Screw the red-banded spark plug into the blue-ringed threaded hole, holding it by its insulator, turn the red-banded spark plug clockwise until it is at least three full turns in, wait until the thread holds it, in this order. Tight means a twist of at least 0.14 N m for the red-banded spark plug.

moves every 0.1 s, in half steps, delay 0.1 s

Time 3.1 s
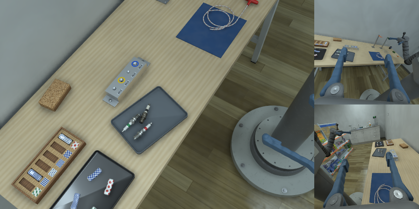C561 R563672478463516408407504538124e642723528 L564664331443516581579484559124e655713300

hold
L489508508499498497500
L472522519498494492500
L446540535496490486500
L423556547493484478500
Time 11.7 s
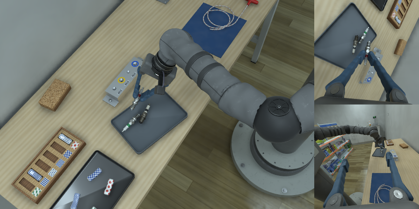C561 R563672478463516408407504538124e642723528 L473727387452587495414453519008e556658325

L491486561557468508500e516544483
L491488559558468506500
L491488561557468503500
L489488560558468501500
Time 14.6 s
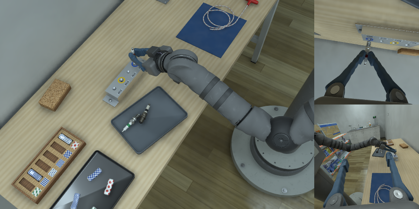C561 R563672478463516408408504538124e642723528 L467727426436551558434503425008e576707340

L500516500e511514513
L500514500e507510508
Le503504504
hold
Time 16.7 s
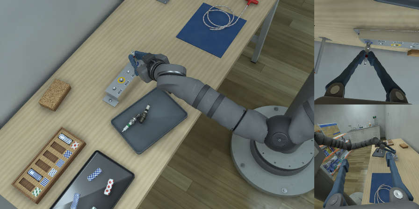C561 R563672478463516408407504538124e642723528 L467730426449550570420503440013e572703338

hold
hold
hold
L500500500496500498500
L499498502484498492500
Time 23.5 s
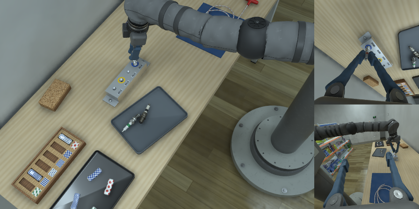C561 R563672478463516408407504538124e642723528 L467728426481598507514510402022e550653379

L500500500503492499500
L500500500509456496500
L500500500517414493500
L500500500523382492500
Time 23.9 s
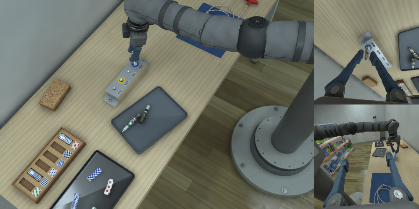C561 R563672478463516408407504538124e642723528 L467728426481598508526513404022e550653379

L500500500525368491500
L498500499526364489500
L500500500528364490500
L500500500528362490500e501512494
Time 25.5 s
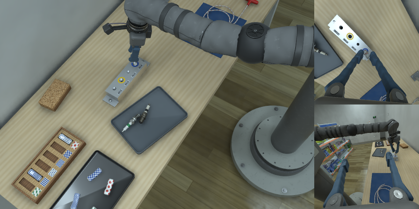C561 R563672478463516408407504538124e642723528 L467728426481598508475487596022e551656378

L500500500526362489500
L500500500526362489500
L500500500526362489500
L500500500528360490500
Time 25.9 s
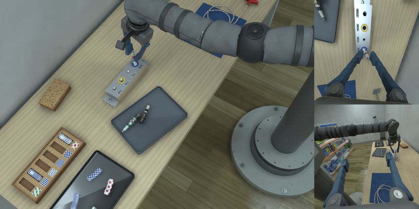C561 R563672478463516408407504538124e642723528 L467728426481598507415480548022e551657378

L500500500528360490500
L500500500528362490500
L500500500526362489500e503514504
L500500500526362489500
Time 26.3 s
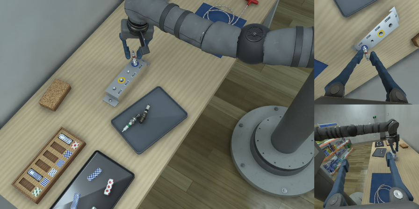C561 R563672478463516408407504538124e642723528 L467728426480598508406483470022e551658378

L500500500526368489500
L500502500520406492500
L500502500511448497500
L500500500
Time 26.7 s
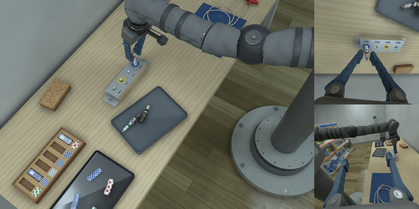C561 R563672478463516408407504538124e642723528 L467728426481598508444496417022e551660378

hold
L500500500500498500500
hold
L500500500
L500500500500500500478
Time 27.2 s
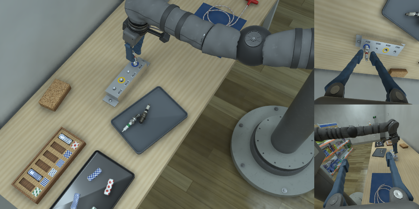C561 R563672478463516408407504538124e642723528 L467728426480598508448496414022e551660378

hold
hold
hold
hold
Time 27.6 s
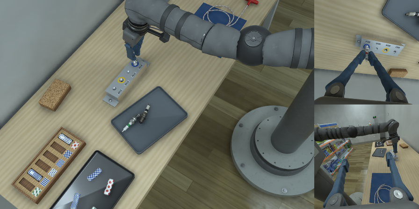C561 R563672478463516408407504538124e642723528 L467728426480598507448496414008e551660378

hold
L500498500495524502500
L500498500486564504500
L500498500480604508500
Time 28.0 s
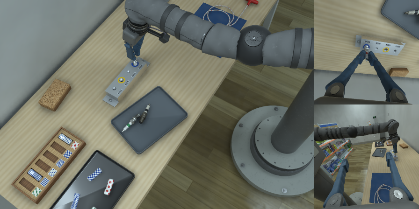C561 R563672478463516408407504538124e642723528 L467728426481598508438494422008e551660379

L500500500475626509500
L500500500474634511500
L500500500471638512500
L500500500473638513500
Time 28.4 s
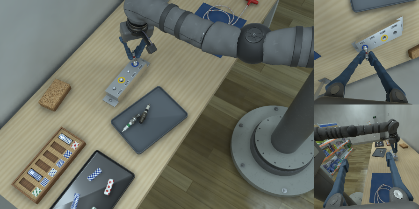C561 R563672478463516408407504538124e642723528 L467728426481598508403483484009e551658379

L500500500473638513500
L500500500473638513500
L500500500473640513500
L502500501473640513500
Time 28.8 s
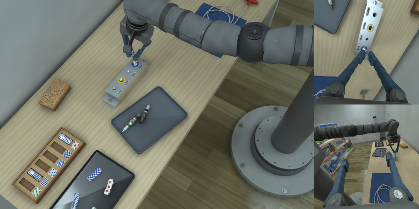C561 R563672478463516408407504538124e642723528 L467728426481598508422480559009e551657379

L502500501473640513500
L502500501471638512500
L502500501472638510500
L503500499472638510500
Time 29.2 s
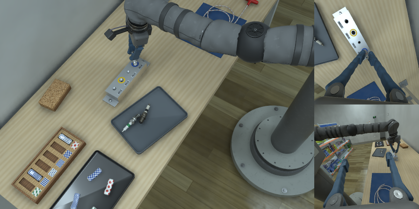C561 R563672478463516408407504538124e642723528 L467728426480598507488490599009e551656378

L503500499472640510500
L501500498474640511500
L501500498472638510500
L501500498472638510500
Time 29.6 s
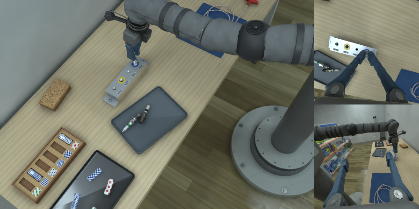C561 R563672478463516408407504538124e642723528 L467728427481598508562506578009e550655378

L501500498471638512500
L501500498471638512500
L501500498471640512500
L501500498471640512500
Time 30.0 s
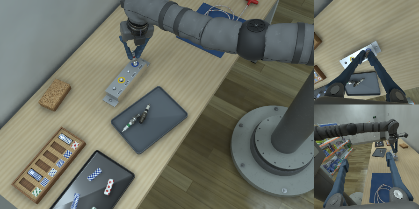C561 R563672478463516408407504538124e642723528 L467728427481598508598518511009e550654378

L501500498471640512500
L501500498471638512500
L501500498472638510500
L501500498472638510500
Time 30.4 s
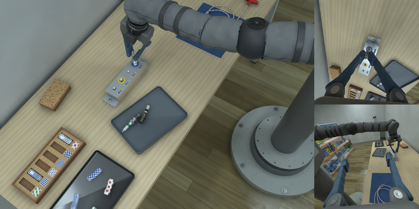C561 R563672478463516408407504538124e642723528 L467728426481598507574519436009e550653379

L501500498474638511500
L500500500477616510500
L501500498486574506500
hold
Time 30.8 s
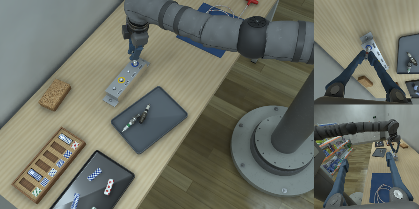C561 R563672478463516408407504538124e642723528 L467728426480598507518511402009e550653378

hold
hold
hold
L500500500500500500513
hold
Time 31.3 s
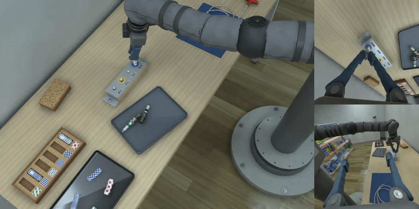C561 R563672478463516408407504538124e642723528 L467728426481598508512510401009e550653378

hold
hold
hold
L500500500
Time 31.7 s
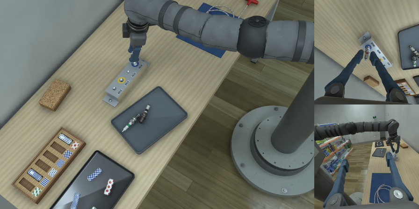C561 R563672478463516408407504538124e642723528 L467728426481598508513510401022e550653378

L500500500501492498500
L500500500508456498500e501510498
L500500500517414493500
L500500500523384492500
L500500500525368491500
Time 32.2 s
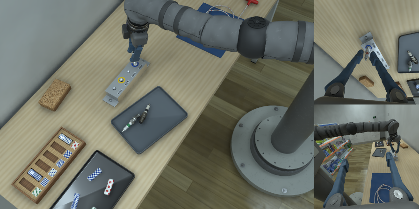C561 R563672478463516408407504538124e642723528 L467728426481598508540515410022e550654379

L500502500528364490500
L500500500528362490500
L499500497528362490500
L500500500528362490500
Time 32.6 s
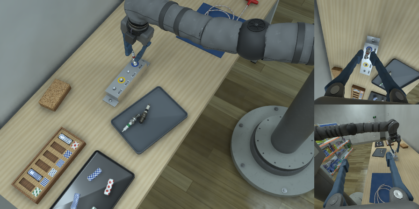C561 R563672478463516408407504538124e642723528 L467728426481598508591521465022e550654378

L500500500528362490500
L500500500528360490500
L500500500528360490500
L500500500526360489500
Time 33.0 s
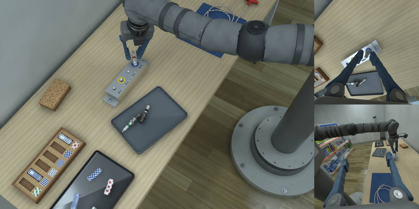C561 R563672478463516408407504538124e642723528 L467728426480598508589515543022e550655377

L500500500527362487500
L501500503528362490500
L500500500528362490500
L500502500528362490500
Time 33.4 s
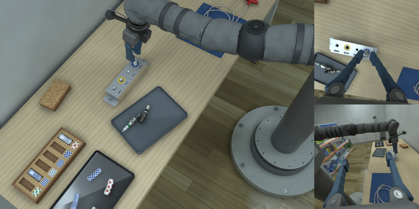C561 R563672478463516408407504538124e642723528 L467728426481598508533499594022e551656378

L500500500526360489500
L500500500526360489500
L500500500526360489500
L498500499528362490500
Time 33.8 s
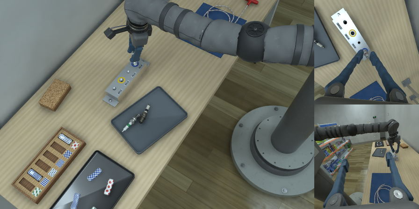C561 R563672478463516408407504538124e642723528 L467728426481598507456485589022e551656379

L500500500528362490500
L500500500528362490500e501514498
L500500500528362490500
L500502500528360490500
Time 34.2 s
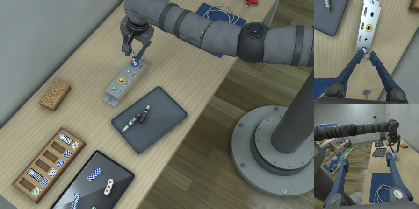C561 R563672478463516408407504538124e642723528 L467728426481598508407479529022e551658378

L500500500526360489500
L500500500527360487500
L500500500527362487500
L500500500526370489500
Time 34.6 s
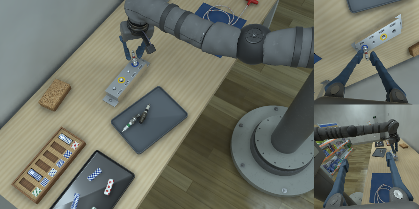C561 R563672478463516408407504538124e642723528 L467728426481598507414487451022e551659379

L500500500519406494500
L502500501511446497500
hold
L500500500
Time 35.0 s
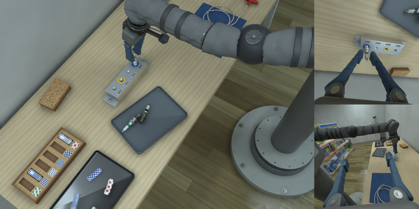C561 R563672478463516408407504538124e642723528 L467728426481598508448496415022e551660379

hold
hold
L500500500500500500478
hold
hold
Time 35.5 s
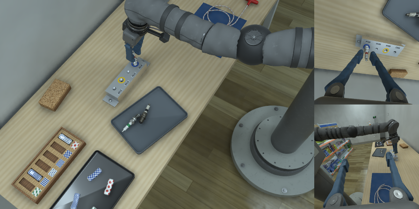C561 R563672478463516408407504538124e642723528 L467728426481598508449497414022e551660379

hold
hold
hold
L500500500495524502500
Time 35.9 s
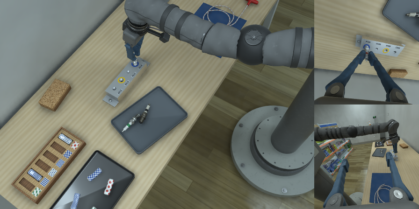C561 R563672478463516408407504538124e642723528 L467729426481598508449497414008e551660379

L500500500486566504500
L500500500480604508500
L500500500474626511500
L500500500473634513500
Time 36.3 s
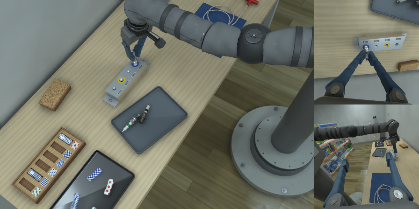C561 R563672478463516408407504538124e642723528 L467729426481598508416488447008e551659379

L500500500471638512500
L500500500471640512500
L500500500471640512500
L500500500473638513500
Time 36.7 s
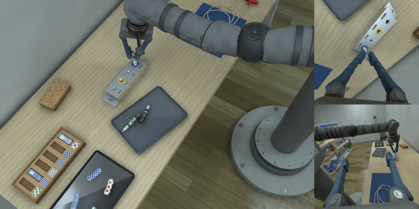C561 R563672478463516408408504538124e642723528 L467729426481598507405480523009e551657379

L500500500473638513500
L500500500474638511500
L502500501474640511500
L502500501472640510500
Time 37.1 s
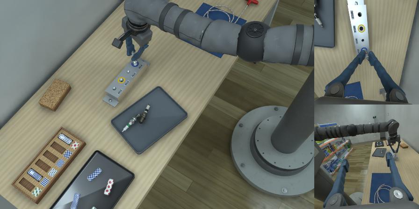C561 R563672478463516408407504538124e642723528 L467729426481598508451484586009e551656379

L502500501473640513500
L502500501474640511500
L501500498474638511500
L501500498472638510500
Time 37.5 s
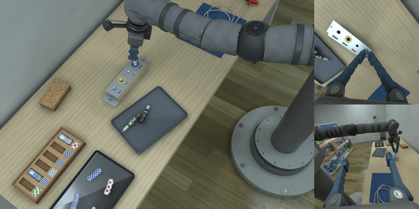C561 R563672478463516408407504538124e642723528 L467729426481598508527497596009e551655378

L501500498471638512500
L501500498471640512500
L501500498471640512500
L501500498472640510500
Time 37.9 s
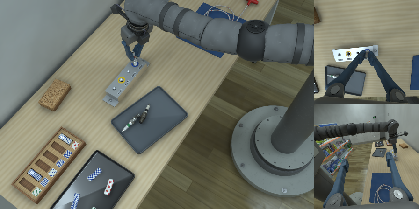C561 R563672478463516408407504538124e642723528 L467729427481598508587513548009e550655378

L501500498471638512500
L501500498471638512500e500502500
L501500498471638512500
L501500498471640512500
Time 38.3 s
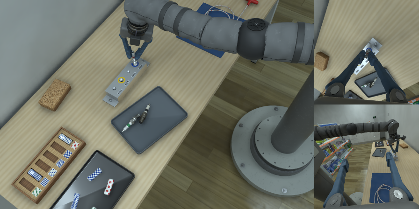C561 R563672478463516408407504538124e642723528 L467729426481598508593520471009e551654379

L501500498471640512500
L501500498474640511500
L500500500474638511500
L500500500477616508500
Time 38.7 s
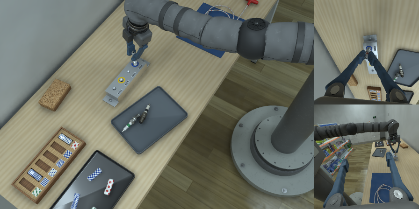C561 R563672478463516408407504538124e642723528 L467729426481598508543516411009e550654378

L501500498486574506500
hold
hold
hold
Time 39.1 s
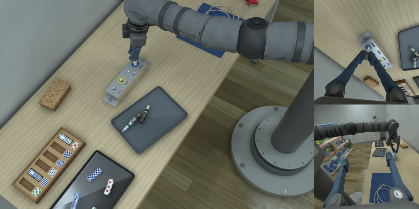C561 R563672478463516408407504538124e642723528 L467729426481598508512511401009e550653378

hold
L500500500500500500513
hold
hold
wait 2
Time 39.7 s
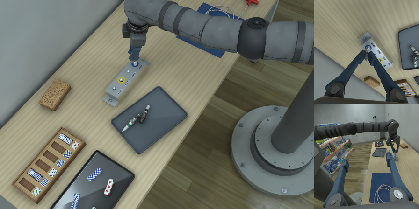C561 R563672478463516408407504538124e642723528 L467729426481598508512510401021e550653378

hold
L500500500500492500500
L500500500508456498500
L500500500517414493500
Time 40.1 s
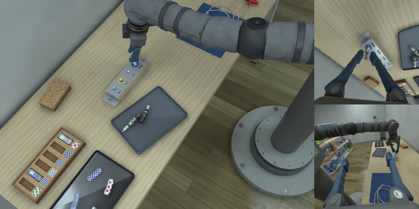C561 R563672478463516408407504538124e642723528 L467729426481598508518511402022e550653378

L500500500523382492500
L500500500526368489500
L500500500526364489500
L500500500528362490500
